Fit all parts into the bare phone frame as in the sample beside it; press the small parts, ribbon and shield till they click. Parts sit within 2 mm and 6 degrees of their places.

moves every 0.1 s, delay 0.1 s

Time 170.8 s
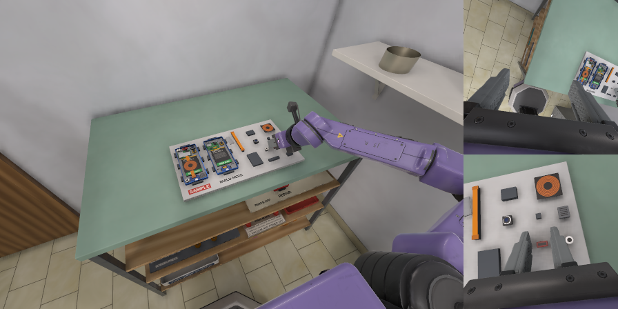C548 R539624377476578558592500538020e619574294 L379538305506594532582477552094e439505236 E478548

hold
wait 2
R500496500
R498492500
R489488501
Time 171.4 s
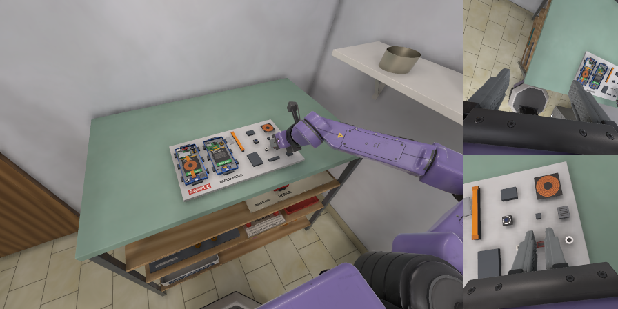C548 R539624377476578558592500538018e619574294 L379538305506594532582477552094e439505235 E478548

R477487503
R462489505
R450492507e471488538
R443495508e462487542
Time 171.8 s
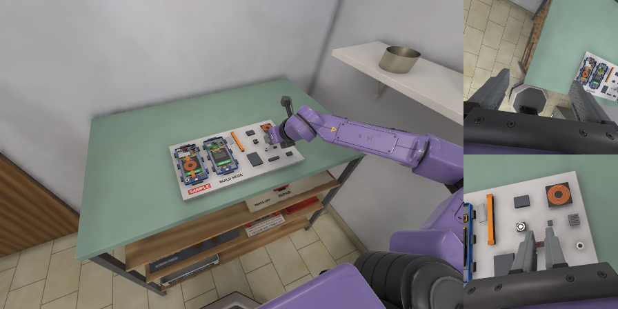C548 R532619378476578558592500538018e614571300 L379538305506594532582477552094e439505236 E478548

R440498507e457488541
R440499508
R440501507
R441502507
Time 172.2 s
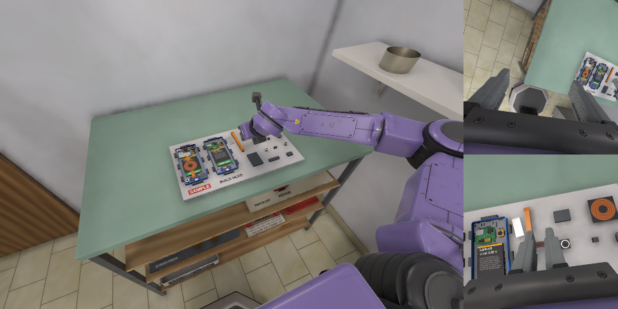C548 R510618381476578558593500538018e599566316 L379538305506594532582477552094e439505235 E478548

R444504507
R453506506
R463507505
R476507503
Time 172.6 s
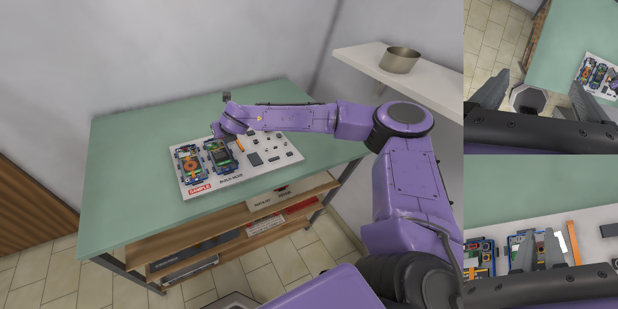C548 R489620384476578558593500538018e580564326 L379538305506594532582477552094e439505235 E478548

R486507502500501501500
R494504501
hold
hold
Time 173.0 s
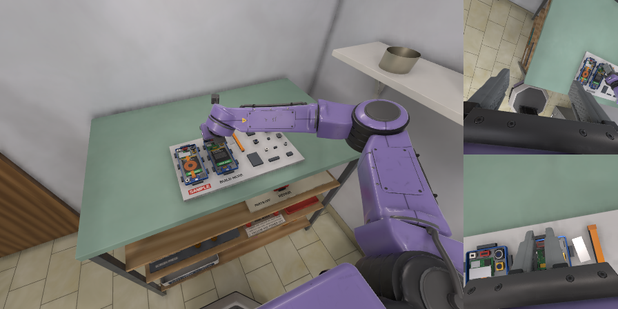C548 R482622385476578558593501537018e573565328 L379538305506594532582477552094e439505235 E478548

R500500500
hold
R500502500
R500504500
R500506500
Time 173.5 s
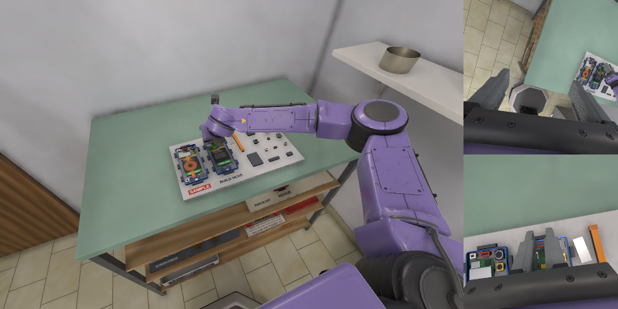C548 R481623385476578558593501537018e573565328 L379538305506594532582477552094e439505236 E478548

R500505500
R501503500
R501501500
hold
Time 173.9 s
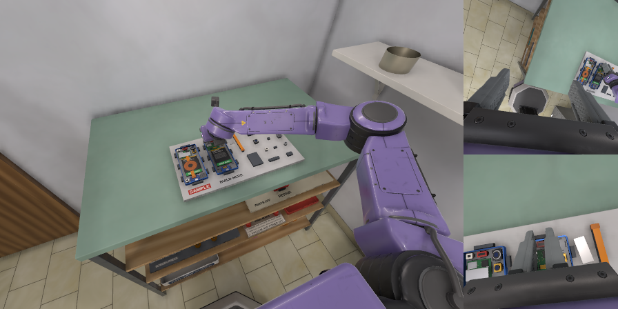C548 R482625385476578558593501537018e573565328 L379538305506594532582477552094e439505236 E478548

hold
R500500500500499500505
hold
hold
hold
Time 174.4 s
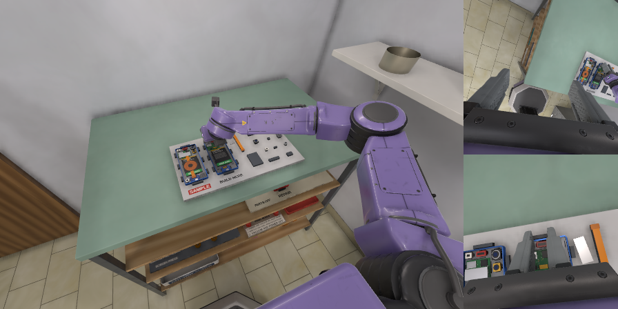C548 R482625385476578558593501538023e573566328 L379538305506594532582477552094e439505235 E478548

R500499500
R500496500
R500495500
hold
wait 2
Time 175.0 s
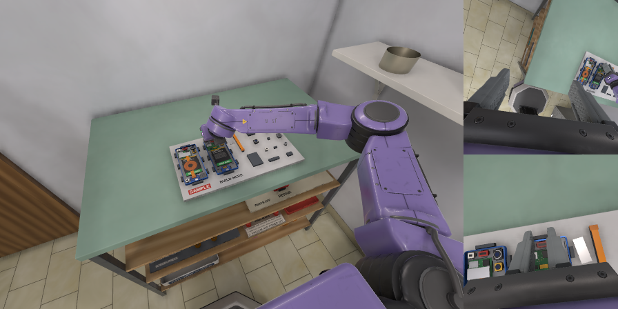C548 R481623385476578558593501538023e573565328 L379538305506594532582477552094e439505236 E478548

R500500500500500500478
hold
hold
hold
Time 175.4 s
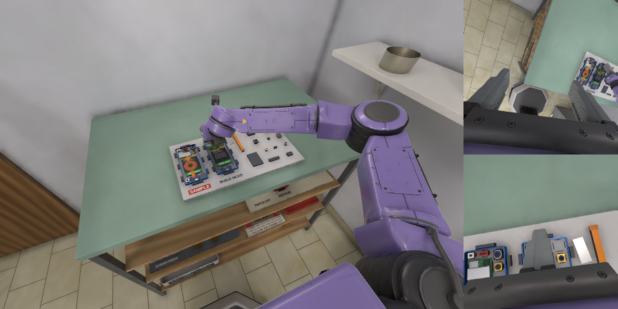C548 R482623385476578558593501538000e573565328 L379538305506594532582477552094e439505235 E478548

R500501500
R500503500
R500505500
R500506500
R500506500
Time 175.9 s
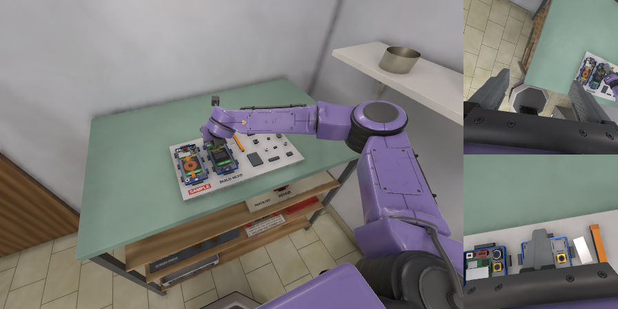C548 R481624385476578558593501538000e573565328 L379538305506594532582477552094e439505236 E478548

R500508500
R500510500
R500512500
R500513500
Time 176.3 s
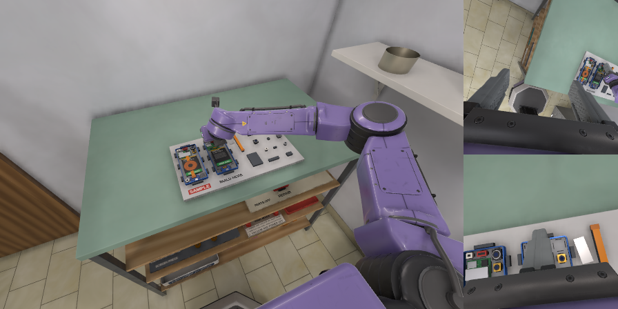C548 R481625386475577559593501538000e573566329 L379538305506594532582477552094e439505236 E478548

hold
hold
hold
R500503500
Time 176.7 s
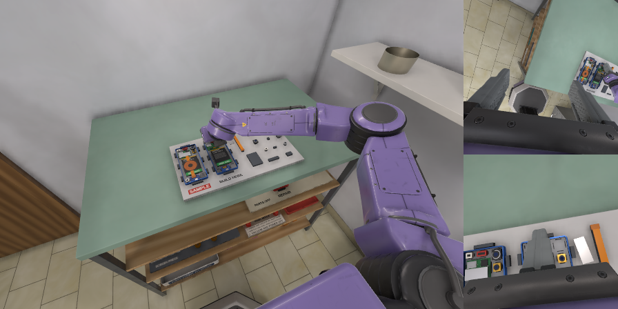C548 R481625386475576560592501538000e573566329 L379538305506594533582477552094e439505236 E478548

R502494500
R509488498
R518484496
R532486492
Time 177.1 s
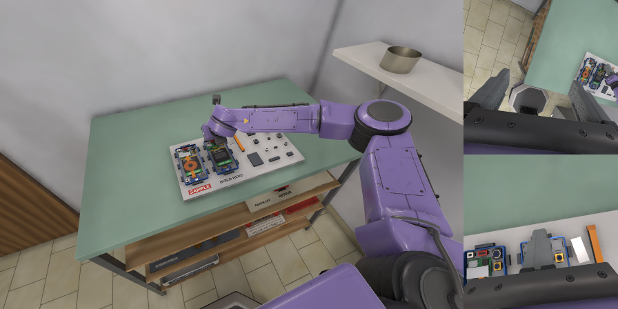C548 R485621384476578558593501538000e577564327 L379538305506594532582477552094e439505235 E478548

R542489490500500500526
R549493489
R551495489
R552497489
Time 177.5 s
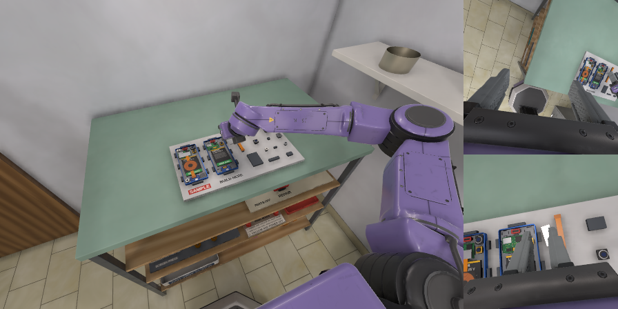C548 R502618380475577558593501538026e593564319 L379538305506594532582477552094e439505235 E478548

R552498488
R551500488
R548502489
R541504491
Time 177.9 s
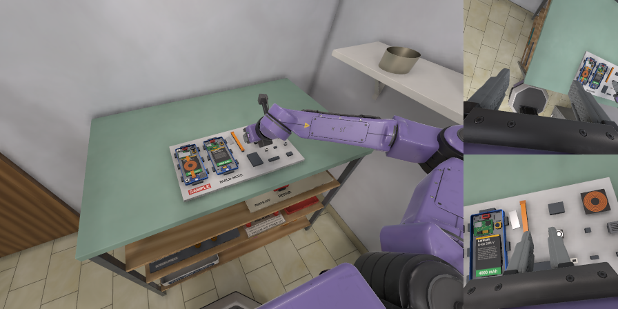C548 R521617376475577558592501538026e609568307 L379538305506594532582477552094e439505236 E478548

R533506493
R521507495
R512507497500500499500
R505505499
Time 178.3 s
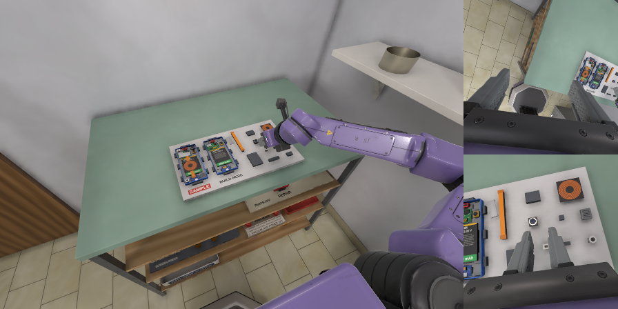C548 R530619374475577558592501538026e615571300 L379538305506594532582477552094e439505236 E478548

hold
hold
hold
R501505500500501500500
R501509500
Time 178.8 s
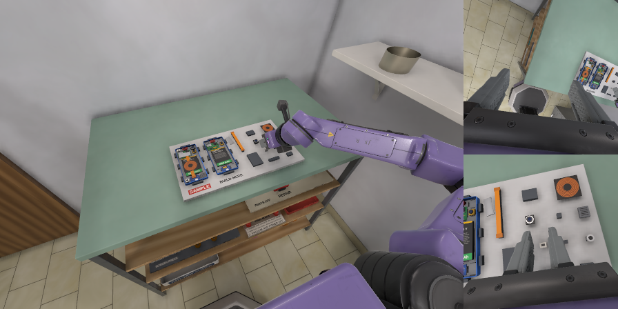C548 R531621374476578558593500538026e616571299 L379538305506594532582477552094e439505236 E478548

R500509499
R500506500
R500503500
R500502500
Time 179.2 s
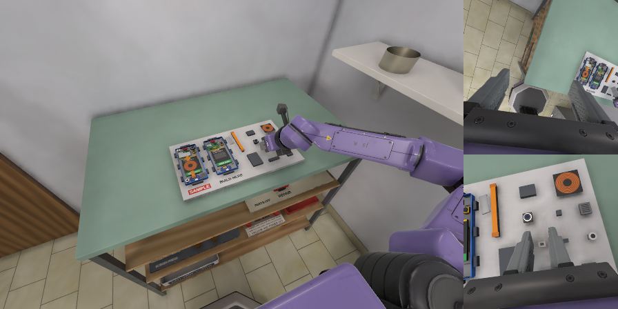C548 R531624374476578558593500537026e615572299 L379538305506594532582477552094e439505235 E478548

hold
hold
R500500500500500500484
hold
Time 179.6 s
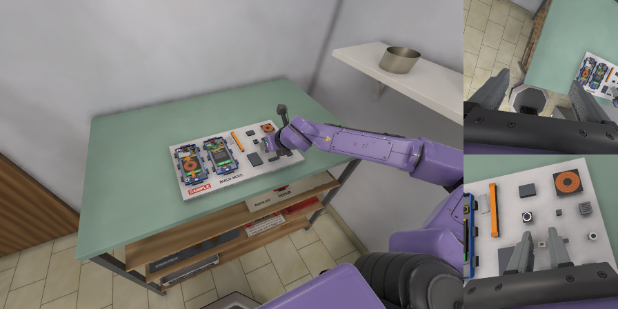C548 R531624374476578558593500537021e615572299 L379538305506594532582477552094e439505236 E478548

hold
R500500500500500500497
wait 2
R500499500
R500495500
R498491500
R490488501
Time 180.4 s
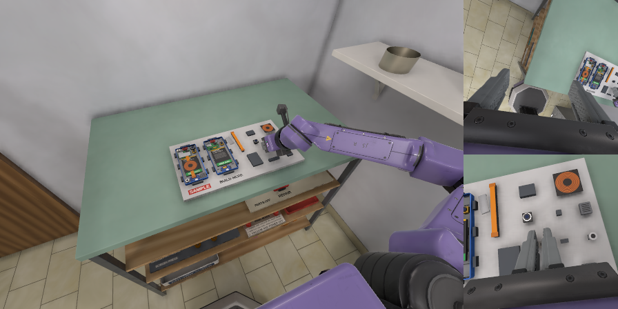C548 R531623374476578558593500537011e615572299 L379538305506594532582477552094e439505235 E478548

R478488503
R464489506e476491529
R453492508e466488536
R446495509
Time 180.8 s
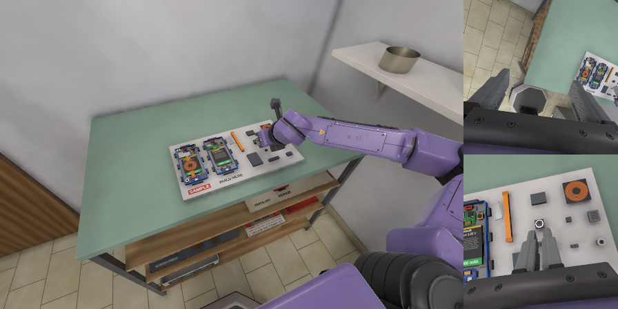C548 R521619376477578558593500537011e607568309 L379538305506594532582477552094e439505236 E478548

R443497509
R443499509
R443500509
R444502509
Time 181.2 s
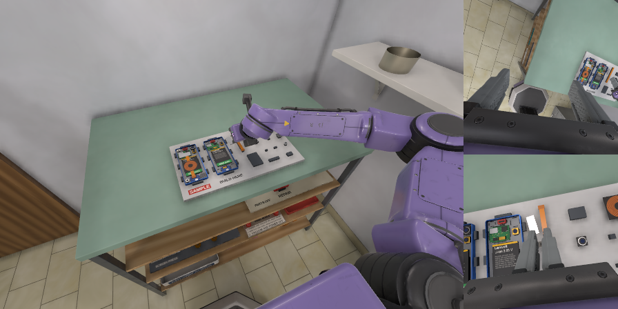C548 R500618379477578558593500537011e589563322 L379538305506594532582477552094e439505236 E478548

R447504508
R455506507
R465507506
R477506504
